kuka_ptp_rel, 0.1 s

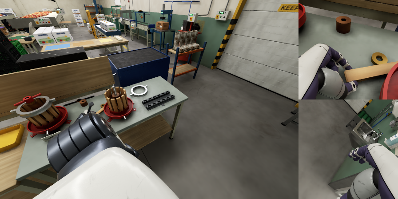R joints 112 67 -60 90 -96 106 -159, 490 -426 549, 0 0 -100, 100 0 0, 96, tips 15 -12 123, 21 106 124, 4 106 125, -13 107 122, -28 104 102. L joints 13 5 105 102 17 -61 14, 132 724 17, 59 25 -77, 40 -92 1, 9, tips 17 -31 124, 18 -66 125, 6 -45 62, -10 -43 56, -22 -42 51. Torso joints 732. Head 50 43. Camera 104 64 649, 48 56 -68, 76 -65 0

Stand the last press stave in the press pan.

L: PTP_REL {A1 0.92, A2 -0.13, A3 0.29, A4 0.23, A5 -1.82, A6 1.05, A7 1.06}
L: GRIP(0.0)
